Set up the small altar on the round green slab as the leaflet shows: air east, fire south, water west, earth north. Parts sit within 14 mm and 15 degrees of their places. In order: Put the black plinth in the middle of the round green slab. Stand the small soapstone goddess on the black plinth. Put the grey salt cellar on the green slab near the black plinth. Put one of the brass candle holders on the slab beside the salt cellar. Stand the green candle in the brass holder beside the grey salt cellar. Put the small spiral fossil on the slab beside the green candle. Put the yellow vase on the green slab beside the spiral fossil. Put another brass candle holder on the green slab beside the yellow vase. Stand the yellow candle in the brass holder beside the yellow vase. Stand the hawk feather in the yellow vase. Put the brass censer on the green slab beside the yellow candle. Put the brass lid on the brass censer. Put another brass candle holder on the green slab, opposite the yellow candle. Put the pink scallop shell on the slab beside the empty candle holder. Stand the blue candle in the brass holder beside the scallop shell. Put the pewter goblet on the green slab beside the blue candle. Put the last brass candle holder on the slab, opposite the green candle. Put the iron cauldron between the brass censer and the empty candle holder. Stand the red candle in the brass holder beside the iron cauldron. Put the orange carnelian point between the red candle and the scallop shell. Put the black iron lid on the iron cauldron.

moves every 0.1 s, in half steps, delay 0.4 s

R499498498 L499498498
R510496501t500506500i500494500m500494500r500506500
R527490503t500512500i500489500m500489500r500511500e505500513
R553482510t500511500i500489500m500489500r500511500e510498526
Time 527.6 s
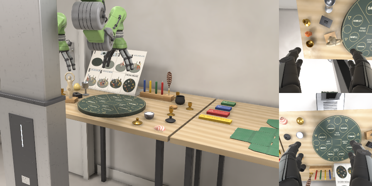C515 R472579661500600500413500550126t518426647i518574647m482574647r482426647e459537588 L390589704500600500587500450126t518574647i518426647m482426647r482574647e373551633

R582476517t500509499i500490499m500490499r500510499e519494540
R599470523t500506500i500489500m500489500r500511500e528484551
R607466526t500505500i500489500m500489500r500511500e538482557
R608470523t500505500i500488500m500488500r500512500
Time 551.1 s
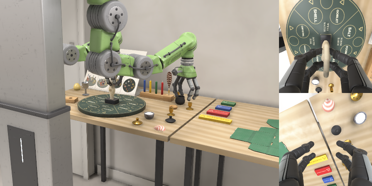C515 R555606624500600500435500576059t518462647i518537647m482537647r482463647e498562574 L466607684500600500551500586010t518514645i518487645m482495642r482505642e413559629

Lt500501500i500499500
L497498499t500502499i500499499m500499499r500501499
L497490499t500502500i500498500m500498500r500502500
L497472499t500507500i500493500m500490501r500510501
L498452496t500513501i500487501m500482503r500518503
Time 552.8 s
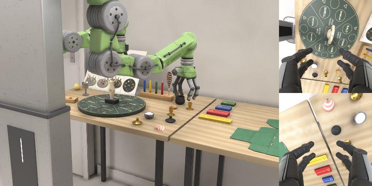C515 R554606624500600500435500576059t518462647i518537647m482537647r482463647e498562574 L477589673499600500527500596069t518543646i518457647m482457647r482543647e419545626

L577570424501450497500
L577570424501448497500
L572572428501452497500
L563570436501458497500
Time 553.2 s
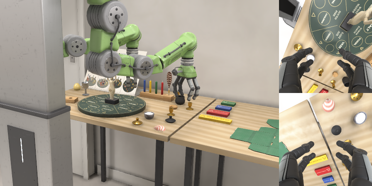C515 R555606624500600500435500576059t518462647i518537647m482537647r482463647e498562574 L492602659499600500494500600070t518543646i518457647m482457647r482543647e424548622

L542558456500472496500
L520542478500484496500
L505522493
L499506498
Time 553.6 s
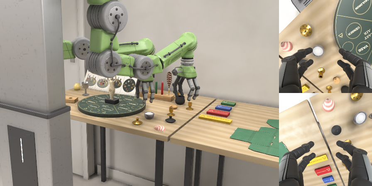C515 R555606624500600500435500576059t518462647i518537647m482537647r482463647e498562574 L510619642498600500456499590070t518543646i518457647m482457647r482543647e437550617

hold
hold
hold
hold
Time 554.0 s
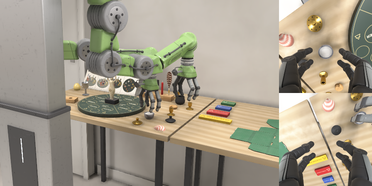C515 R555606624500600500435500576059t518462647i518537647m482537647r482463647e498562574 L513625639500600500450500586070t518543646i518457647m482457647r482543647e439552616

hold
L497498499
hold
hold
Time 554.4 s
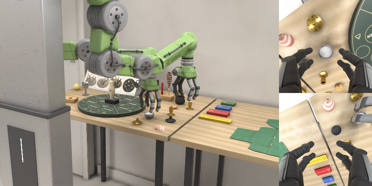C515 R555606624500600500435500576059t518462647i518537647m482537647r482463647e498562574 L513625639500600500450500586070t518543646i518457647m482457647r482543647e439552616

L497520499t500494500i500506500m500506500r500494500
L498540501t500489500i500511500m500511500r500489500
L498546501t500488500i500512500m500512500r500488500
L498540501t500488500i500512500m500512500r500488500
L497524499t500488500i500512500m500512500r500488500
Lt500495500i500505500m500505500r500495500
Lt500497499i500506498m500506498r500494498
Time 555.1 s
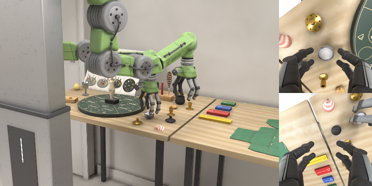C515 R555606624500600500435500576059t518462647i518537647m482537647r482463647e498562574 L513631639500600500450500586054t518535647i518465647m482464647r482536647e440554617

Lt500491496i500516494m500515495r500486495
Lt500489496i500518494m500516495r500484495
L497498499i500516495
hold
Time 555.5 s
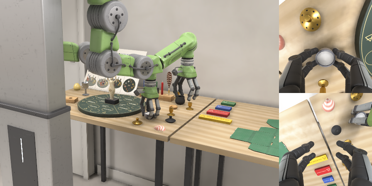C515 R555606624500600500435500576059t518462647i518537647m482537647r482463647e498562574 L513635639500600500450500586037t518526647i518473647m482474647r482526647e441556617

hold
L497478499
R497496499 L496460502
L499456523500498500500t500489496i500516495m500515495r500485495
R495500503 L499462548
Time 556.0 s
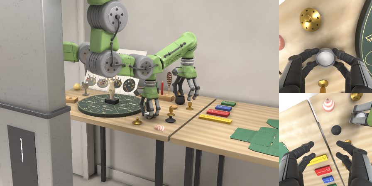C515 R555606624500600500435500576059t518462647i518537647m482537647r482463647e498562574 L513635639500600500450500586033t519525646i518475646m482476646r482524646e440556617

R491510521 L502470586500496500500t500487496i500519494m500517494r500482494
R485518547 L501480614500494500500t499485495i500522492m500520492r500480492
R475532580 L501484630500494500500i500523492m500521492r500478492
R467542602500500500500 L498488629500494500500
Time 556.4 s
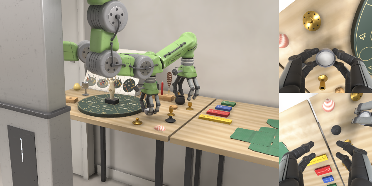C515 R555605624500600500435500576059t518462647i518537647m482537647r482463647e498562575 L513630641500600500449500586033t519525646i518475646m482476646r482524646e440553617

R467544602 L487490617500494500500r500479493
R469542590 L478488601502494499500
R473540572 L464488593504494498500
R480538550 L442488594504494498500
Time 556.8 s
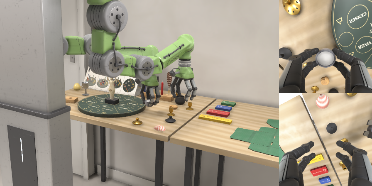C515 R551611636500600499435500576059t518462647i518537647m482537647r482463647e499564583 L514625666500600499446500584033t519524646i518476646m482477645r482523645e448544634

R486530528 L419490593502494499500
R492516511 L399488583500494500500
L384490568500492500500
L378492556500492500500
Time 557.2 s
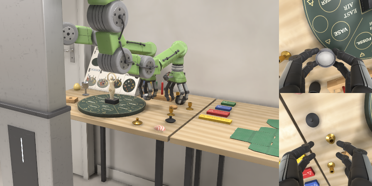C515 R546621654500600499435501576059t518462647i518537647m482537647r482463647e500565593 L509624689500600500442500582033t519525646i518476646m482477645r482523645e447539646

L381496549500494500500
L390502545501496502500
L410514536501496502500
L445530521
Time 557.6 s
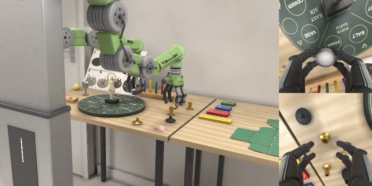C515 R545624657500600500435500576059t518462647i518537647m482537647r482463647e500566594 L491622704500600499439500579033t519525646i518476646m482477645r482523645e436542651

L476538506
R499500498 L491534500
L499522498
L498510496
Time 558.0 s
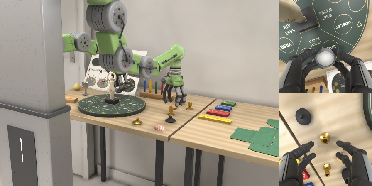C515 R545624657500600500435500576059t518462647i518537647m482537647r482463647e500566594 L468623714500600500436500577033t519525646i518476646m482477645r482524645e423547652

L498500496
hold
hold
hold
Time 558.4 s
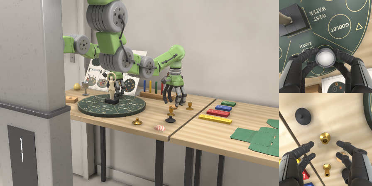C515 R545624657500600500435500576059t518462647i518537647m482537647r482463647e500566594 L465631716500600500436500577033t519525646i518476646m482477645r482523645e422551654

hold
L500498496
hold
hold
hold
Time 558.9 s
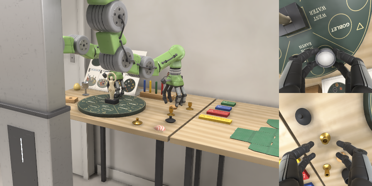C515 R545624657500600500435500576059t518462647i518537647m482537647r482463647e500566594 L465631716500600500436500577033t519525646i518476646m482477645r482523645e422551654

R499522498t500504500i500495500m500495500r500505500 L498500496t500490497i500514496m500512496r500487496
R499546498t500510500i500490500m500490500r500510500e501506502 Lt500498500i500503500m500502500r500498500e501508502
R499554498t500512500i500488500m500488500r500512500e503514505 Lt500501500i500499500m500499500r500501500e501506502
R500548500t500512500i500487500m500487500r500513500e502508504 Lt500501500i500499500m500499500r500501500e501510502
R497528499t500512500i500487500m500487500r500513500 L497498499t500502500i500498500m500498500r500501500
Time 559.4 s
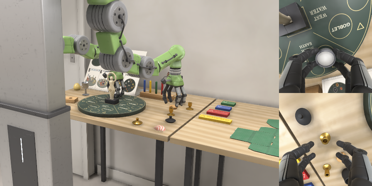C515 R545624657500600500435500576059t518462647i518537647m482537647r482463647e500566594 L465631716500600500436500577033t519525646i518476646m482477645r482524645e422551653

Rt500512500i500487500m500487500r500513500 L497492499t500502500i500498500m500498500r500502500
Rt500504500i500497499m500497499r500503499 L496480497t500508500i500492500m500492500r500508500
Rt500506498i500490496m500490496r500510496 L498468496i500490500m500491500r500510500
Rt500512495i500482492m500482492r500518492 L499464498t500506500i500493500r500507500
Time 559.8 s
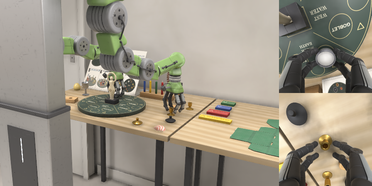C515 R545635657500600500435500576035t518475647i518526647m482526647r482474647e500568594 L465631715500600500436500577037t519527646i518474646m482475646r482526646e422552653

R499498498t500518492i500474488m500475488r500525488 L498470496
Rm500482491r500518491 L496484497m500498501r500501501
Rt500517492m500484492r500516492
Ri500476489 L499498498
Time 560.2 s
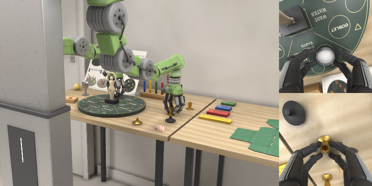C515 R545636657500600500435500576015t518484646i518515646m482515646r482485646e500568594 L465627716500600500436500576050t519533646i518467646m482468646r482532646e421552653

hold
R499496498 L499494498500498500500t499498501i500503501m500503500r500497500
R494484497500496500500 L502476495500496500500t499492501i500508501m500508500r500491500
R483466494500488500500e494502497 L509452491500492500500t500488500i500512500m500512500r500488500e504494495
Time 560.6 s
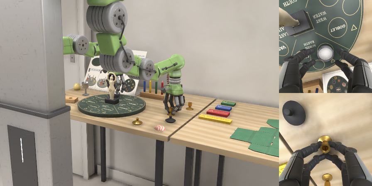C515 R545636657500600500435500576011t518486646i518513645m482505642r482495642e500568594 L465624715500600500436500577055t519536646i518464646m482464647r482536647e421550652

R461444487500470500500e478504485 L526424477500480500500t500497499i500504499m500504499r500496499e513482491
R441432480500456500500e484504491 L543404463500468500500t500491498i500513497m500514497r500487497e523464487
R444444481500456500500e484502491 L559396449500456500500t500497500i500504500m500504500r500497500e533456484
R457470485500468500500 L569404444500448500500t500495499i500507498m500507498r500492498
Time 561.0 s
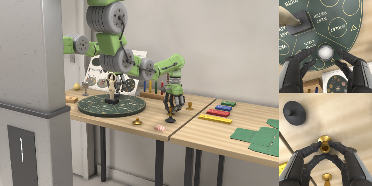C515 R544634657500600500434500575010t518486646i518512646m482505643r482495643e499568593 L466620715500600500434500575046t518530647i518469647m482469647r482531647e421549652

R477488492498482501500 L577408441498444501500t500501501i500498501m500498501r500502501e545456487
R493496499498494501500 L581412440498442501500m500498501e550454486
L579416441498444501500t500501501e550452486
L574420443499446498500e548448487
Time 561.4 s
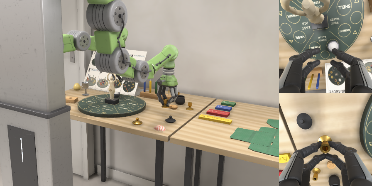C515 R534622654500600500416500554010t518486646i518512646m482505643r482495643e493570588 L476601707500600501417500556028t518522646i518479646m482479646r482521646e427542647

L552444453499458498500e538464490
Re502500504 L535464467499472498500e527474494
L515486482498486501500e516488500
Re501486502 Le505494502
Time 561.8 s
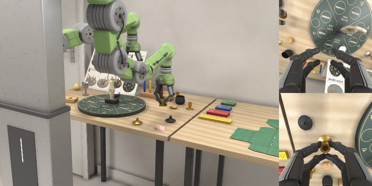C515 R532622654500600500413500550010t518486646i518512646m482505643r482495643e492570588 L491585697500600501403500522030t518523647i518477646m482478646r482522646e434535645

R497498499
hold
hold
hold
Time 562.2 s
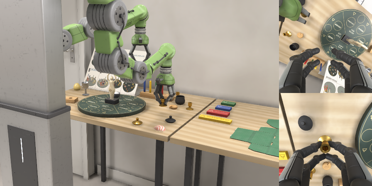C515 R532622653500600500413500550010t518486646i518512646m482505643r482495643e492570588 L500577689500600500400500500030t518523647i518477646m482477646r482523646e440529643

hold
L495498498
hold
hold
hold
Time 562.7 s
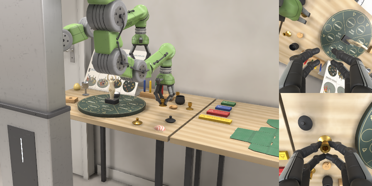C515 R532622653500600500413500550010t518486646i518512646m482505643r482495643e492568588 L500577689499600500400499500030t518523647i518477646m482477646r482523646e440529643

B502500500
B508500500
B518500500
B527500500
B535501500
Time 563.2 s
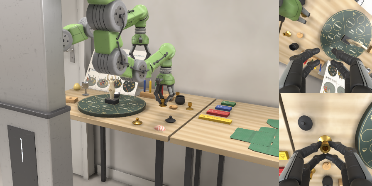C515 R532622653500600500413500550010t518486646i518512646m482505643r482495643e492569588 L500577690499600500400499500030t518523647i518477646m482477646r482523646e440529643

B542501500
B547501501
B549501501
B549501500
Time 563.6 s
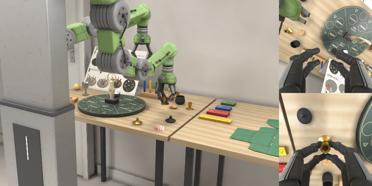C515 R537622662500600500413500550010t518486646i518512646m482505643r482495643e498568597 L505577698499600500400499500030t518523647i518477646m482477646r482523646e445529652

B548501500
B545501500
Rt500516493i500476488 B540501500
B533500500
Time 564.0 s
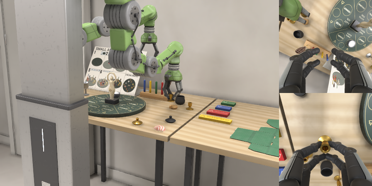C515 R546622679500600500413500550010t518486646i518512646m482505643r482495643e505568610 L513577715499600500400499500030t518523647i518477646m482477646r482523646e452529665

B525500501
B517500501
hold
hold
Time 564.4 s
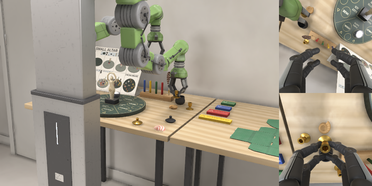C515 R555622695500600500413500550010t518486646i518512646m482505643r482495643e514569627 L522577731499600500400499500030t518523647i518477646m482477646r482523646e461529682

hold
R477496496 L495474496 B501500500
R454500500 L499456498e508476507
R423500501e486508496 L502448499e506474503
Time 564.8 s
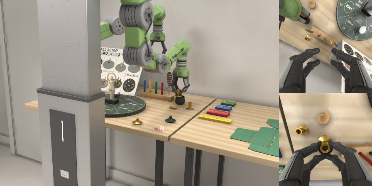C515 R557622700500600500413500550010t518486646i518512646m482505643r482495643e517569633 L525577736499600500400499499030t518523647i518477646m482477646r482523646e465529688

R396498497 L500454496
R378496494 L496468493
R373494496 L493486492
R374494512
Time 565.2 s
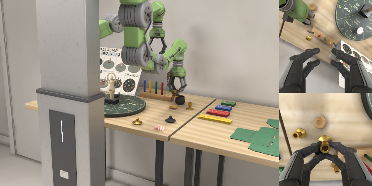C515 R549622700499600500413500550010t518486646i518512646m482505643r482495643e513570632 L525570735499600500400499500030t518523647i518477646m482477646r482523646e466525689

R378498528
R383498544
R387496555
R392496566
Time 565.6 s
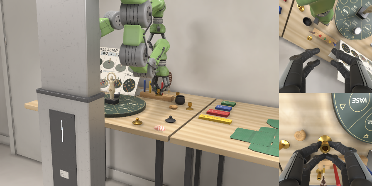C515 R526621699501600500413500550010t518486646i518512646m482505643r482495643e505573627 L525566735499600500400499500030t518523647i518477646m482477646r482523646e466522689

R399498573
R410504569
R423512560
R452526538 L498498496
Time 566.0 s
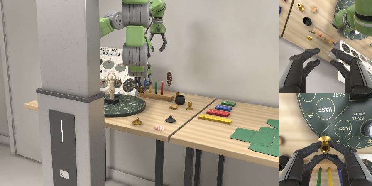C515 R502621709500600499413501550010t518486646i518512646m482505643r482495643e498573632 L525566735499600500400499499030t518523647i518477646m482477646r482523646e466522689

R477536517
R495538503
R502526499
R502512499
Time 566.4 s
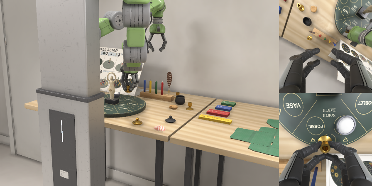C515 R483624724500600499413501550010t518486646i518512646m482505643r482495643e490569647 L525566735500600500400500499030t518523647i518477646m482477646r482523646e466522689

hold
R499498498
hold
R501500497t500512495i500481491m500488494r500512494
